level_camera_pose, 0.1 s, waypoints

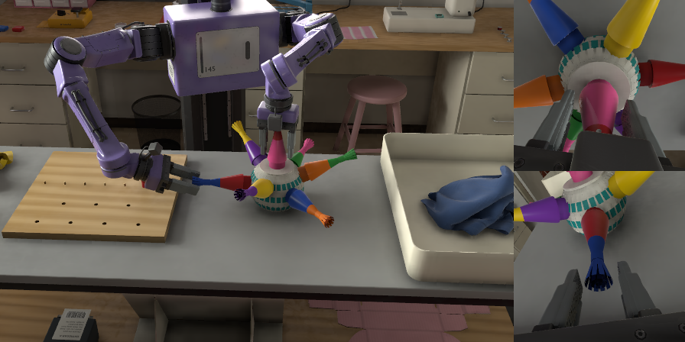R -161 871 1327, 91 40 11, 5 17 -98, 44. L 54 777 1336, 0 100 0, -97 0 23, 58. Base. Camera 940, 0 53 85, 100 0 0
R460718582591540511505517402044 L513694584500600500403500523058 B500500500

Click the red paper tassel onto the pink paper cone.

R459717582591540512505517402044 L514693584500600500403500523058
